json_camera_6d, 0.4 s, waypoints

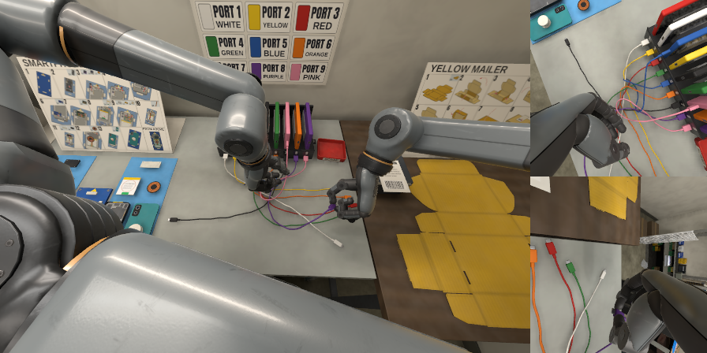R 167 77 495, -66 38 65, 37 92 -15, 1, tips 17 33 107, 25 56 109, 6 45 63, -13 42 57. L 37 -5 497, 74 16 65, 64 -48 -60, 15, tips 16 -31 124, 25 -63 125, 6 -63 125, -13 -40 67. Base. Head 18 58. Camera 576, 0 -54 -84
{"right": {"position": [0.167, 0.077, 0.495], "rotation": [0.651, -0.139, 0.746, 0.370, 0.916, -0.153], "gripper": 0.001, "thumb": [0.017, 0.033, 0.107], "index": [0.025, 0.056, 0.109], "middle": [0.006, 0.045, 0.063], "ring": [-0.013, 0.042, 0.057]}, "left": {"position": [0.037, -0.005, 0.497], "rotation": [-0.212, -0.863, 0.458, 0.640, -0.477, -0.603], "gripper": 0.015, "thumb": [0.016, -0.031, 0.124], "index": [0.025, -0.063, 0.125], "middle": [0.006, -0.063, 0.125], "ring": [-0.013, -0.040, 0.067]}, "base": [0.000, 0.000, 0.000], "head": [0.318, 1.005]}

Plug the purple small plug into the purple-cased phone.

{"right": {"position": [0.134, 0.036, 0.507], "rotation": [0.290, -0.440, 0.850, 0.643, 0.747, 0.167], "gripper": 0.000, "thumb": [0.018, 0.036, 0.106], "index": [0.025, 0.052, 0.106], "middle": [0.006, 0.045, 0.063], "ring": [-0.014, 0.043, 0.057]}, "left": {"position": [0.037, -0.005, 0.497], "rotation": [-0.212, -0.863, 0.458, 0.640, -0.477, -0.603], "gripper": 0.016, "thumb": [0.017, -0.030, 0.124], "index": [0.025, -0.062, 0.124], "middle": [0.006, -0.063, 0.125], "ring": [-0.013, -0.040, 0.066]}, "base": [0.000, 0.000, 0.000], "head": [0.319, 1.005]}
